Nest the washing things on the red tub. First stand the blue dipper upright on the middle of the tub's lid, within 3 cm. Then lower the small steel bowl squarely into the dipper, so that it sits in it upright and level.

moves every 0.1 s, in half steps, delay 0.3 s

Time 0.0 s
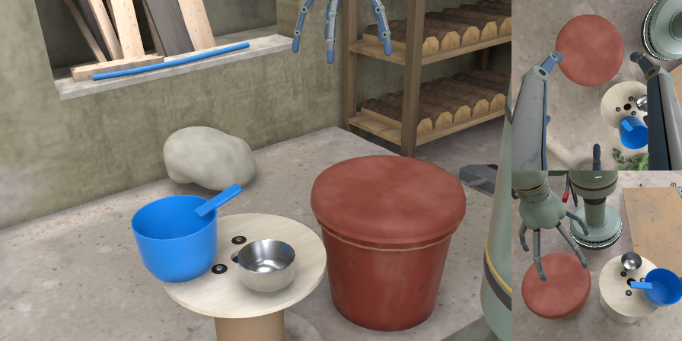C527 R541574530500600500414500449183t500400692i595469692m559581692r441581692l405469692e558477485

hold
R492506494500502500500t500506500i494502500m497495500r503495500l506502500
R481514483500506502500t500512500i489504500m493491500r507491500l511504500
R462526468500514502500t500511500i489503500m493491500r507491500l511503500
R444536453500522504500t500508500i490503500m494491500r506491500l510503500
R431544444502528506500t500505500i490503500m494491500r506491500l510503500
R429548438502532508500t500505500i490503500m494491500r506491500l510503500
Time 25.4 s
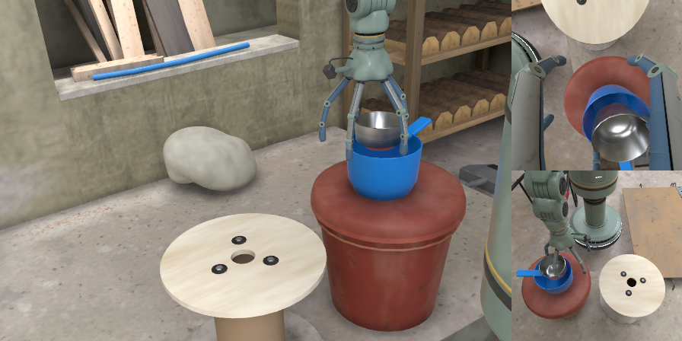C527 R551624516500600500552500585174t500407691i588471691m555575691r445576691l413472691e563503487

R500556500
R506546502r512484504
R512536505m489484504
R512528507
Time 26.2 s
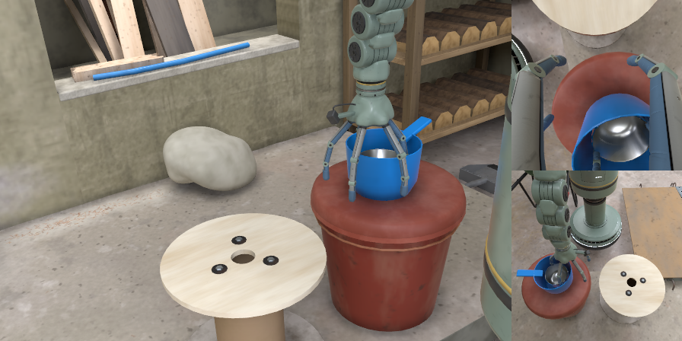C527 R553647517500600500552501585174t500407691i588471691m555575691r445575691l413472691e565525490

R500502498m488483504
hold
hold
R500500500t500495500i505498500m491488505r509488505l494498500
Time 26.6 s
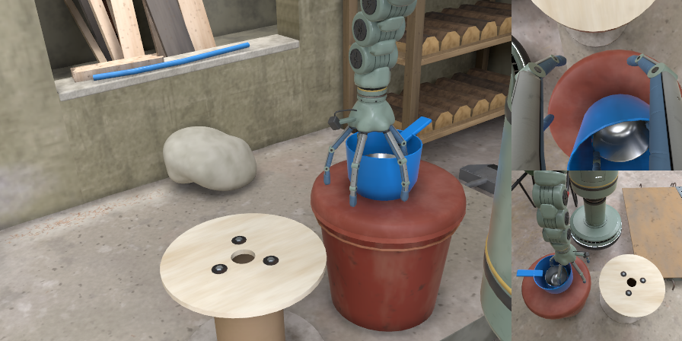C527 R553649517499600500552500585174t500407691i588471691m555576691r445575691l413472691e566527490

Rt500489499i511497499m495493505r504494505l489496499
Rt500486496i513496496m499499502r500499502l487496496
Rt500491496m500500501r500501500
Rm501502499r499501498
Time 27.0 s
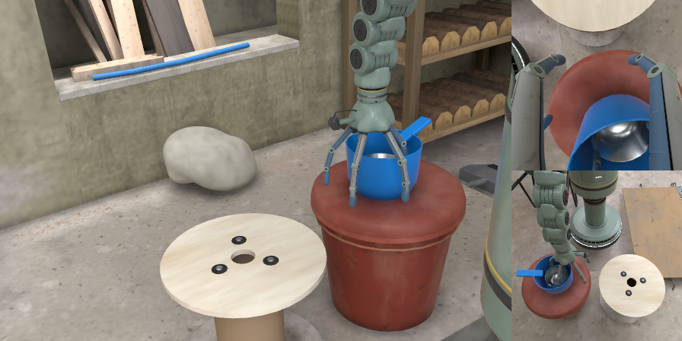C527 R553649517500600500552500585178t500404691i592470691m555576692r445576692l408470691e566527490

Rm502503498r498502498
Rm503504498r497504498
Rm503504498r497505498
Rm504505497r496505497
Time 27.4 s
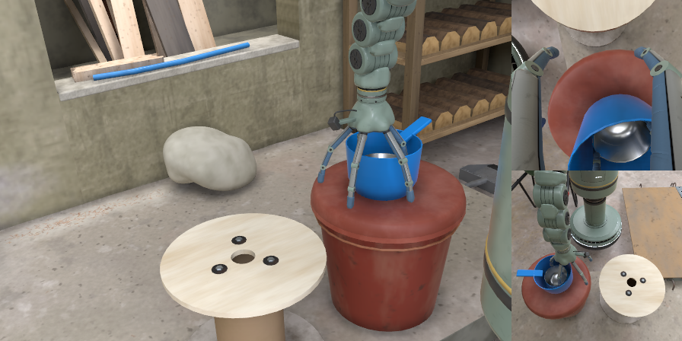C527 R553649517500600500552500585183t500392687i602467687m558579691r442579691l398467687e566527490

Rr497504498
Rm502503498
hold
R500492500
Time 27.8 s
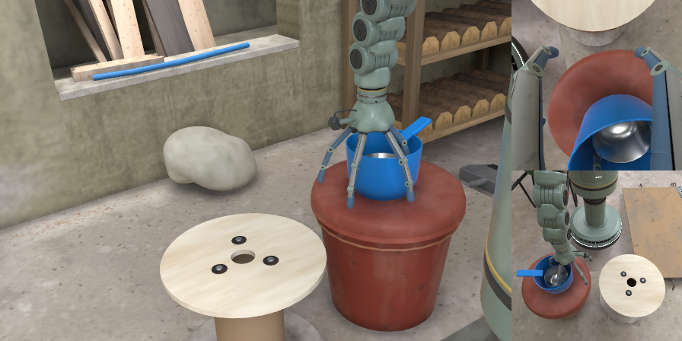C527 R553649517500600500552500585183t500392687i603467687m562585688r438585688l398467687e566527490

R500480500
R500460500
R500440502
R498422502
R500420496
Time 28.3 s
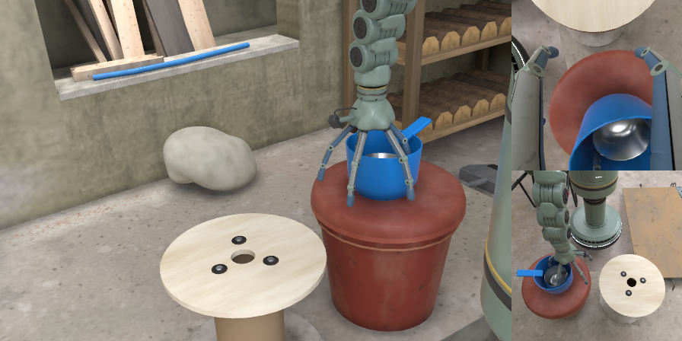C527 R553648517500600500552500585183t500392687i603467687m563587687r437587687l398467687e566525490

R502416492
R505420482
R507424472
R510432466
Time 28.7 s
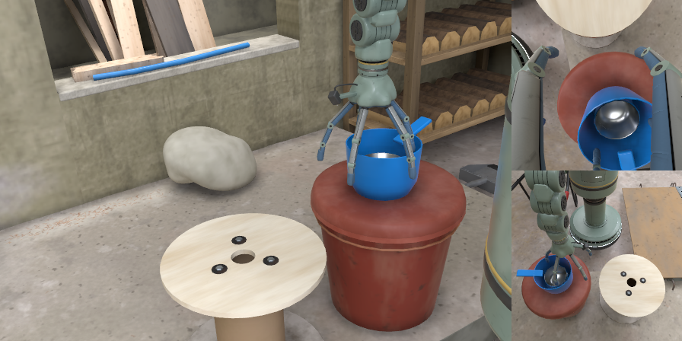C527 R553633517499600501552499585183t500392687i603467687m563587687r437587687l398467687e565511489

R512448467
R509462474
R505480484
R502490494
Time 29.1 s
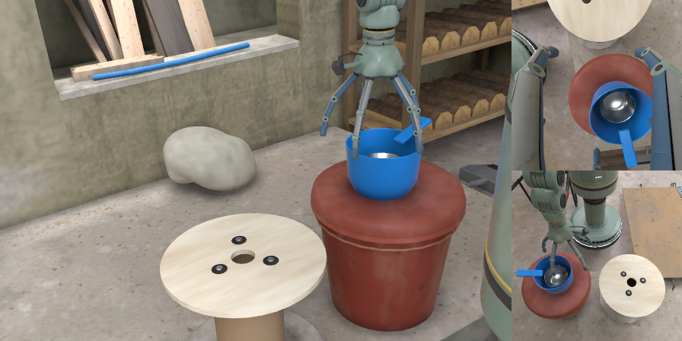C527 R555617512499600501553499585183t500392687i603467687m563587687r437587687l398467687e564494484

hold
hold
R500502498
hold
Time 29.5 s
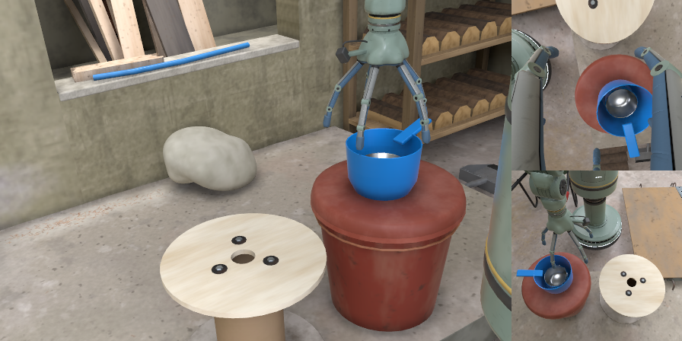C527 R556612508499600501552500585183t500392687i603467687m563587687r437587687l398467687e564488481

hold
hold
hold
hold
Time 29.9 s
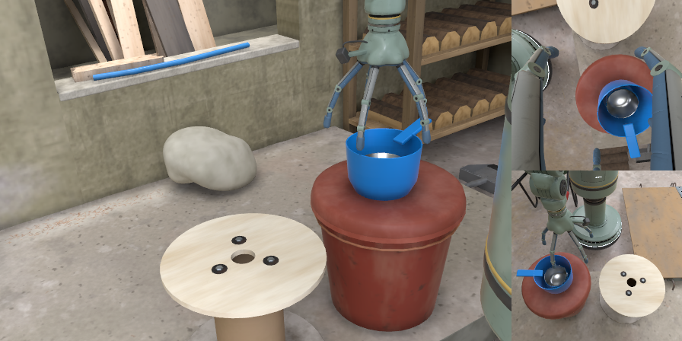C527 R556612508500600500552500585183t500392687i603467687m563587687r437587687l398467687e564488481

hold
hold
hold
hold
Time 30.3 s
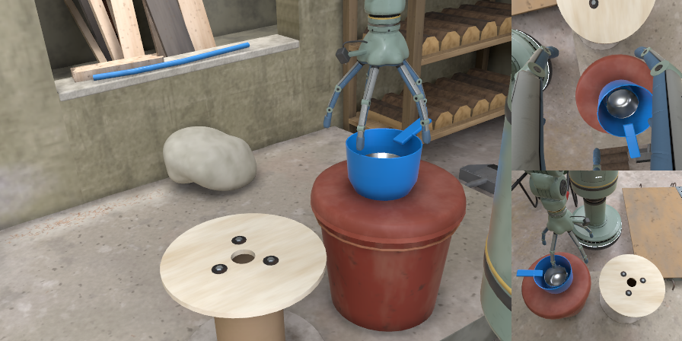C527 R556612508500600500552500585183t500392687i603467687m563587687r437587687l398467687e564488481

hold
hold
hold
hold
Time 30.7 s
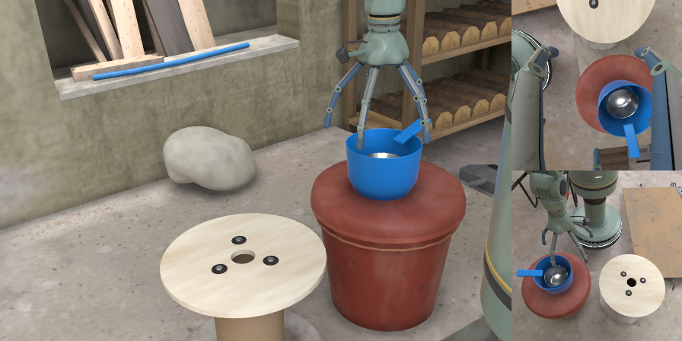C527 R556612508500600500552500585183t500392687i603467687m563587687r437587687l398467687e564488481

done
